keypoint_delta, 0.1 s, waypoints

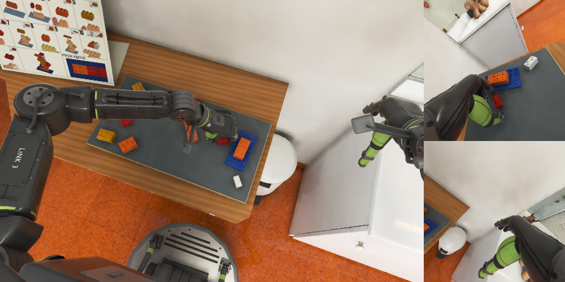R 310 499 207, 0 100 0, 32 0 95, 96, tips 15 -12 123, 21 106 124, 4 106 125, -13 107 122, -28 104 102. L 29 781 308, 0 100 1, -100 0 -2, 26, tips 16 -19 124, 15 -75 126, 7 -44 74, -10 -40 66, -21 -39 59. Base. Camera 1563, 0 93 36, 100 0 0

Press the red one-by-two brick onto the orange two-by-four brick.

R500500500500500499500499499 L500502500504499500495499500t499498501i500503500m500500499r500500499l500500500 B501499500
